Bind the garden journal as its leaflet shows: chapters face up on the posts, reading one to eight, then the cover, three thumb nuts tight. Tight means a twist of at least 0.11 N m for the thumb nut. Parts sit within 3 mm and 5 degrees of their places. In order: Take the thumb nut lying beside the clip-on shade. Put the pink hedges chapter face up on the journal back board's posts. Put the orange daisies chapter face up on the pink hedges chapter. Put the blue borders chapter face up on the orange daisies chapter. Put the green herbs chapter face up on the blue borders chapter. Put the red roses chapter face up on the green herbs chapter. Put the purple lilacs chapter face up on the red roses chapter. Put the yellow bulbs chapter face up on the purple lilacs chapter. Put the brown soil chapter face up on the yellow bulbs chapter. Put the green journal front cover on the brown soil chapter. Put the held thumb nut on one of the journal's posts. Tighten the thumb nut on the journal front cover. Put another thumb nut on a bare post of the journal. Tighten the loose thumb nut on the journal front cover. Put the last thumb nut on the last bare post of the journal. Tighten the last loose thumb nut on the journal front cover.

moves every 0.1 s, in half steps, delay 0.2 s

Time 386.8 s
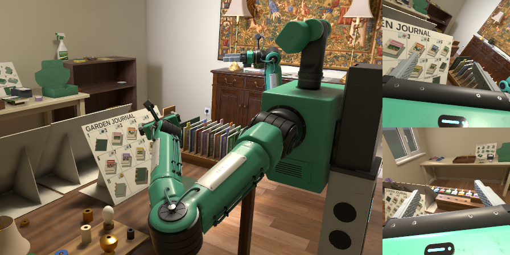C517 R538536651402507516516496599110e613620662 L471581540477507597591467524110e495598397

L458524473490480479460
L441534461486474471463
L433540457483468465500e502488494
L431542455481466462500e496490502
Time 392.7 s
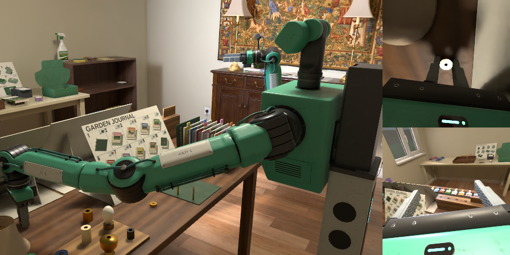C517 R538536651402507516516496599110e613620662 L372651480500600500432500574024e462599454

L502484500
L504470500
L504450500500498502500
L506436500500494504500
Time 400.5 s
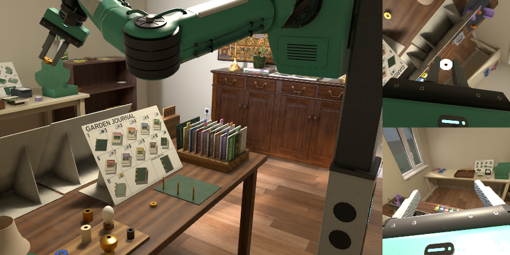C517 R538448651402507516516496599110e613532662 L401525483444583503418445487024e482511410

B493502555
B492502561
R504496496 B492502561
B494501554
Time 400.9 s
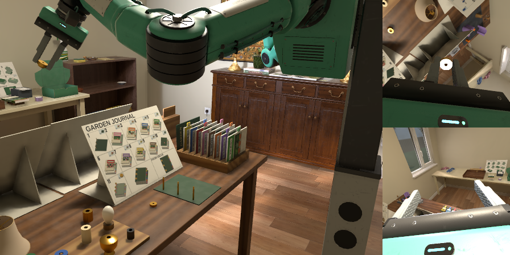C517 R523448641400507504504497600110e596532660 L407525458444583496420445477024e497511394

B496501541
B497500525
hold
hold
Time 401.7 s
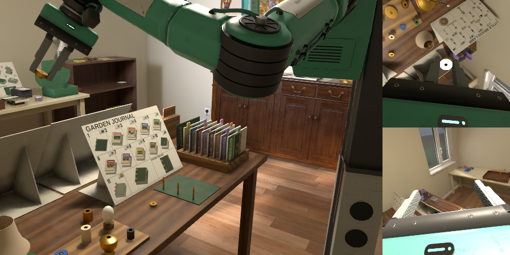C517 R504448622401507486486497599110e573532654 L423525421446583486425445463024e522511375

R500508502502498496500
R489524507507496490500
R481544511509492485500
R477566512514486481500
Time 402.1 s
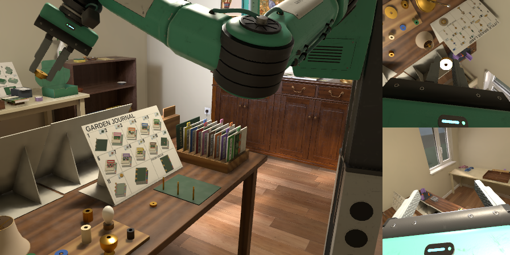C517 R504448622401508486486496599110e573532654 L423525421446583486425445463024e522511375

R473586516516482475500e544518507
R473606518518476469500e553514512
R476624520519470467500e561512513
R484640523517466467500e567512511
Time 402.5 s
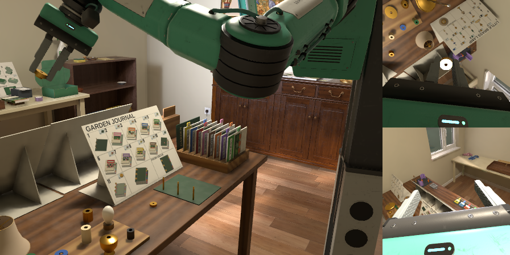C517 R498463625405524478475489596110e580535656 L423525421446583486425445463024e522511375

R496652528513462467500e571508512
R510660529508460469500e575502512
R524666532504458472500e579496512
R539666537498458476500e581488512
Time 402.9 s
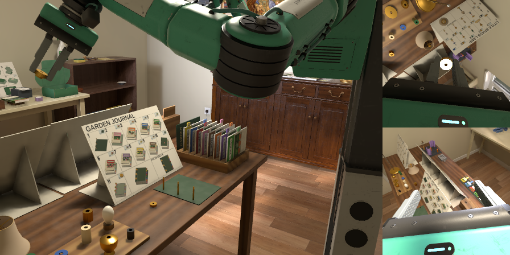C517 R494493629423550461449487585110e595538658 L423525421446583486425445463024e522511375

R553658540491460481500e577482512
R565654543487464487500e575476512
R577646548485472491500e571470512
R584632553484478497500e565464513
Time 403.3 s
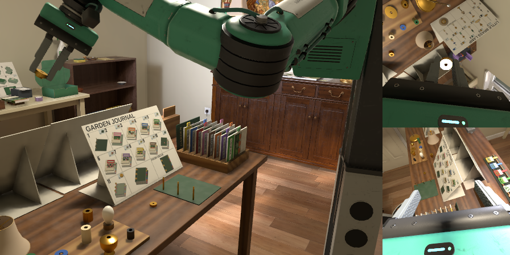C517 R501529637449560439423500564110e613536660 L423525421446583486425445463024e522511375

R590620557484484501500e557462512
R590604561488492503500e547462510
R589592563492498505500e541458509
R587580563493500508500e533456511
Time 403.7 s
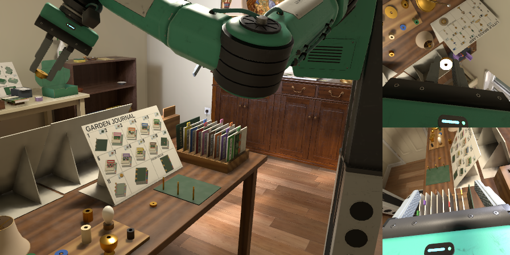C517 R519559648463553424413510549110e629528663 L423525421446583486425445463024e522511375

R584566561497502508500e527462508
R578554558501504508500e521466508
R570544552503506508500e515470507
R559534545506506506500e512474505
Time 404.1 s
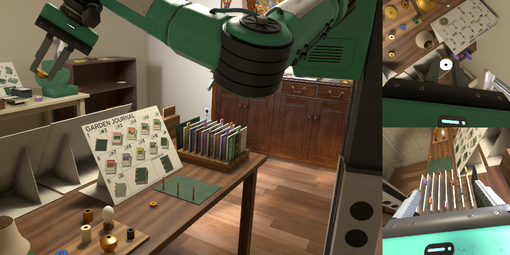C517 R538577662460546421413508549110e637519665 L423525421446583486425445463024e522511375

R547524536506504504500e506482504
R534516525504502502500e504486502
R521506514504502502500
R510502505
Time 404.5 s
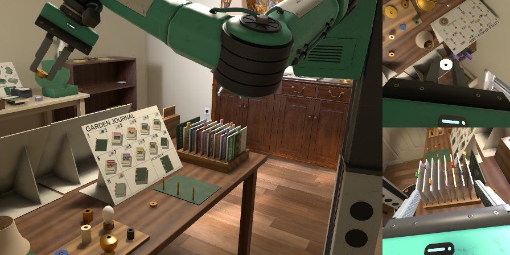C517 R550585673454546424415502552110e641513666 L423525421446583486425445463024e522511375

hold
hold
hold
hold
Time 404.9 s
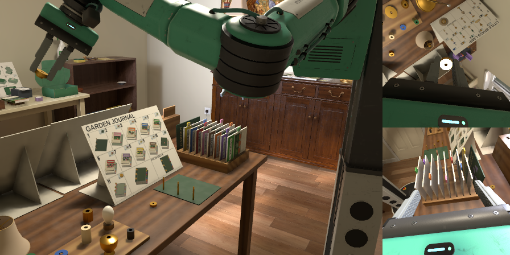C517 R553586675453547425415500553110e641512666 L423525421446583486425445463024e522511375

hold
R502496496
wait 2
R502504496500500500460 L520506500502494498500
R499512492500500500460 L542518499504488494500
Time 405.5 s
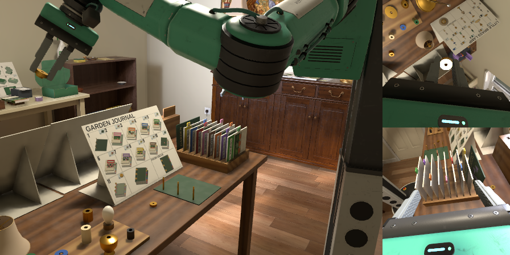C517 R553586674453547425415500553110e641511666 L423525421446583486425445463024e522511375

R495522484500500500460 L570532499507480490500
R494530479500500500460 L596542501507472487500
R494536477500500500460 L612550503509468485500
R490538477500500500478 L618552505511466485500
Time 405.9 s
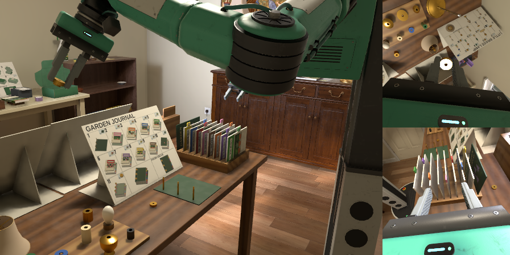C517 R552590672453547425415500553049e641514665 L434531422451586484427450453024e526510372

R490540477 L620554505511464483500
R490540477 L622554505512464481500
R490540477 L620554507511464483500
R490540477 L614554511511464483500
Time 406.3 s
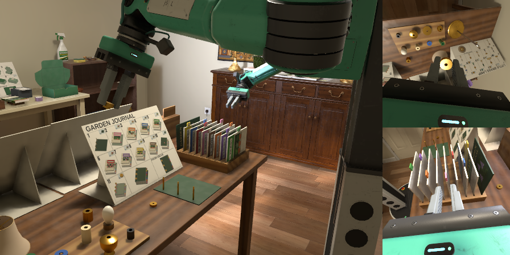C517 R549599667453547425415500553017e639522663 L459543424466592480437462432024e536501365

R490540477 L592560527512460481500
R492538479 L567566547514458479500e482594521
R490538479 L537572571514456477500e463636539
R490536479 L515574587514452477500e451650562
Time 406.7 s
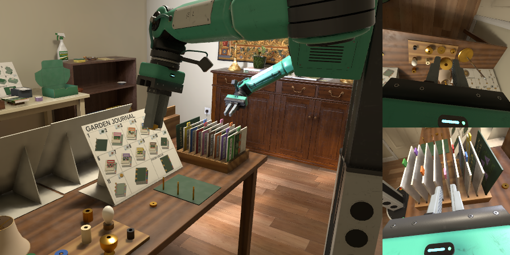C517 R547607663453547425415500553017e637530660 L479553427481596480453473416024e541492362

R493526483 L507576597514452477500
R499516490 L507576597514452479500
R500508494 L509574597516452479500
L507572597516452479500
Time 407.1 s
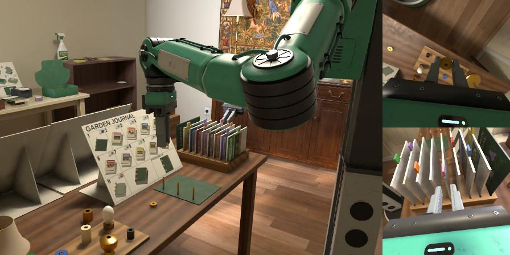C517 R545615659453547425415501553017e634536657 L483570444503599489482489402024e532522374

L505574597516452479500
L503574596514452479500
L503572596514452479500
L500568600515452481500
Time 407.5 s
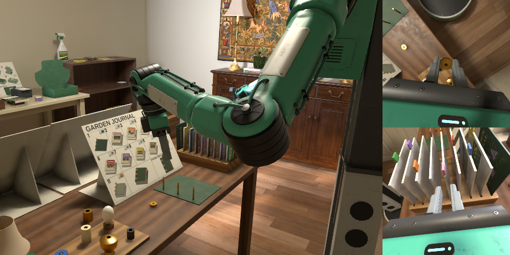C517 R545616659453547425415500553017e634537657 L484589469523597507523502403024e529544390

L500564604515454481500
L498562604514454481500
L496564606514454481500
L494562606513456483500
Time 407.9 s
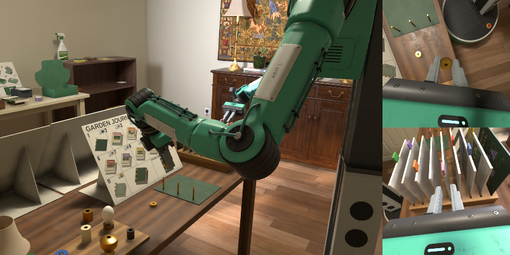C517 R545616659453547425415500553017e634537657 L484604491532591527556505417024e530559407

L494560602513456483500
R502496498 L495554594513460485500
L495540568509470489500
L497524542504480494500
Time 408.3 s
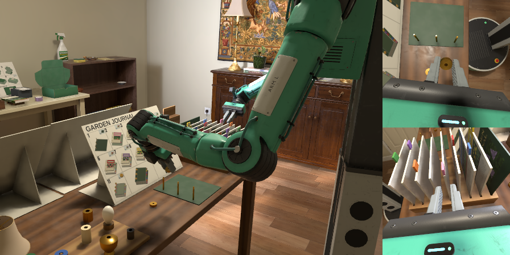C517 R545616659453547425415500553017e634537657 L482618514533582547580501441024e534570426

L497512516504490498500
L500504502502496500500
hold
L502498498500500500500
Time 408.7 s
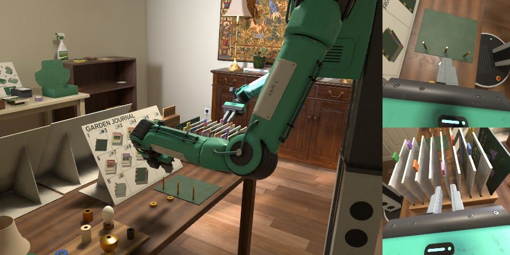C517 R545616659453547425415500553017e634536657 L482623523531579554587500451000e536573435

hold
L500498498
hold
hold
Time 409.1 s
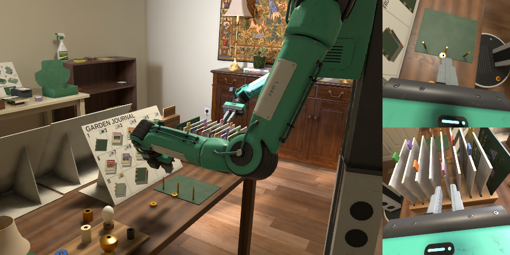C517 R545616659453547425415500553017e634536657 L482623523530579554587499451000e537573435

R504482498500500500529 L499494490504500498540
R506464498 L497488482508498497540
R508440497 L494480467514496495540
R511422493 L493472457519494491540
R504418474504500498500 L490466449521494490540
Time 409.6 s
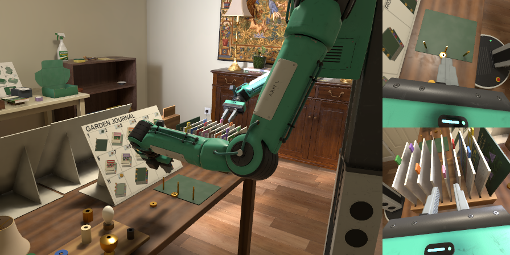C517 R545612659453547425415501553040e636534658 L481622521531577556588500452000e537573433

R494428451506500496500 L488464447523494490534
R483440431506500496500 L486464447523494490500
R478450418508500495500 L488466445523494490500
R475464410511500493500 L488466447523494490500
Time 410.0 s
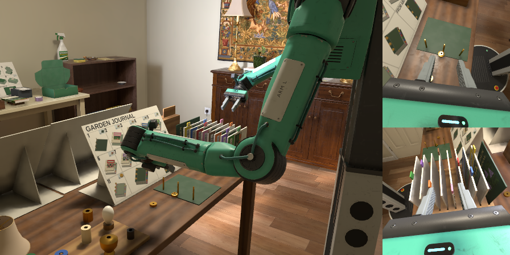C517 R545597654454550427415500553046e643518663 L479616511533565568590501456046e540573426

R471478407513500493500 L488466447523494490500
R465492405515500491500 L490466449523494490500
R465504405517500489500 L490468453521496490500
R463506405519500489500 L493476463517496493500
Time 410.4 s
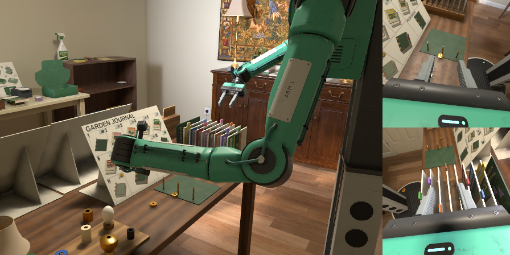C517 R539589635457558431415500553046e642507667 L476608500534550579592501460046e543572421

R463506403519500489500 L496484476510498495500
R463506405519500489500 L499492488
R463508405519500489500 L500496496502500500500
R463510407519500487500
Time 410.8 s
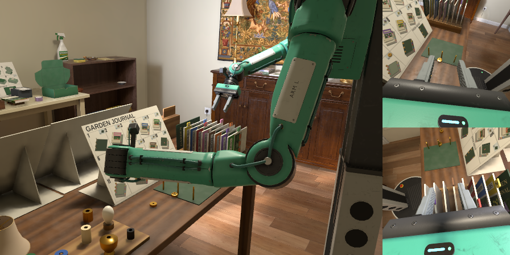C517 R532590617462569438415500553046e635514667 L474603493534539586593501463046e544571418

R463514407519500487500
R463522413521500488500
R462534415523500488500
R462544419525500486500
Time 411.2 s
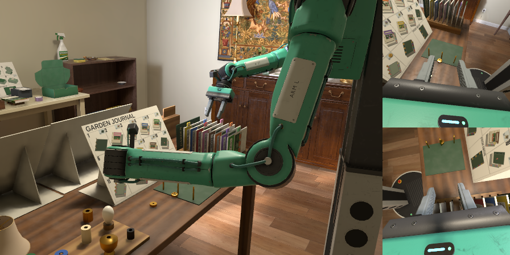C517 R522593594470581450415501553046e622532662 L474603492535537586593501463046e544571418

R464548423525500486500
R462550425525500486500
R464552423525500486500
R464550425525500486500
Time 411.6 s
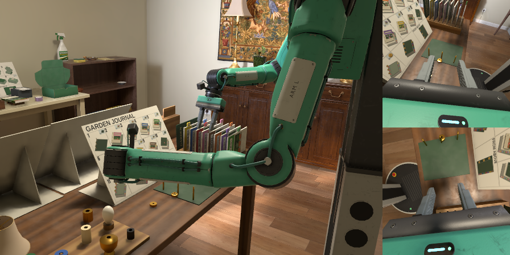C517 R514603577479591465415500553046e602551648 L474603492535537586593501463046e544571418

R464550425525500486500
R462550425523500486500
R462552425519500487500
R460554427515500491500
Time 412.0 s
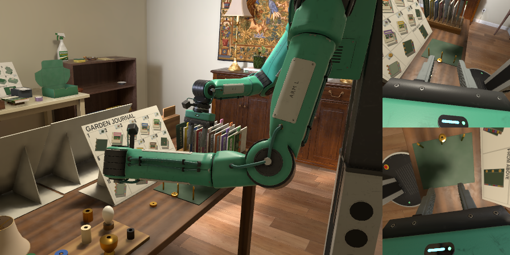C517 R505614560489598483415500553046e581562630 L474603492535537586593501463046e544571418

R457556429512500495500e439514403
R459554433510500495500e447510404
R463550437506500496500
R472538452504500498500
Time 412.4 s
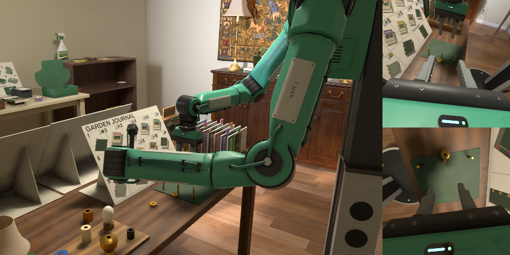C517 R495627544498600496415500553046e565566609 L474603492535537586593501463046e544571418

R482524471504500500500e469490461
R493510489e479490486
R498502498
hold
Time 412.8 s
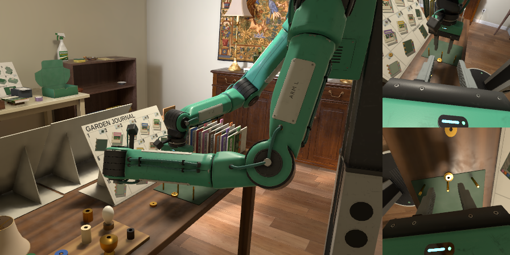C517 R489635533500600500415500553046e557565595 L474603491535537586593501463046e544571418

hold
hold
hold
R504498504
hold
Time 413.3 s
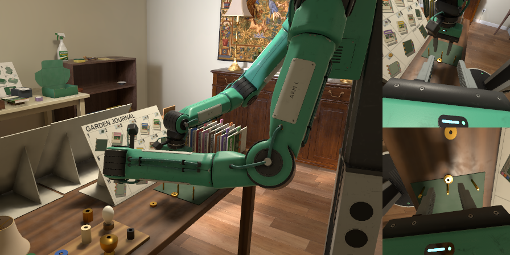C517 R488636532500600501415500553046e556565595 L474603492535537586593501462046e544571418

R504500504
hold
hold
hold
